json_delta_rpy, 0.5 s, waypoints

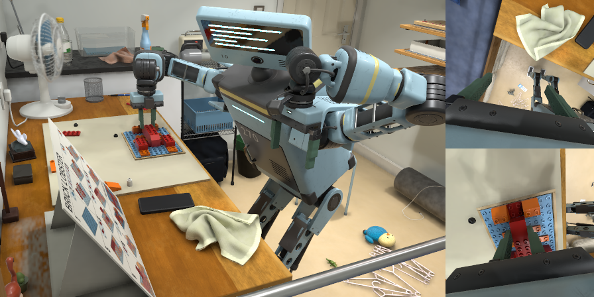R 387 -312 59, 1 0 -100, -98 19 -1, 30. L 332 385 227, 0 0 -100, 0 -100 0, 110. Base. Camera 973 1023 645, -52 -74 -42, -83 55 5

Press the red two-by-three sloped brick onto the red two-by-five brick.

{"right": {"position": {"x": 0.1, "y": 0.0, "z": -3.0}, "rotation": {"roll": 0.1, "pitch": 0.4, "yaw": -0.1}, "grip": 0.00}, "left": {"position": {"x": 1.0, "y": -0.7, "z": -0.1}, "rotation": {"roll": 0.0, "pitch": 0.1, "yaw": 0.0}}, "base": {"forward": 0.1, "left": 0.2, "turn_left": 0.0}}
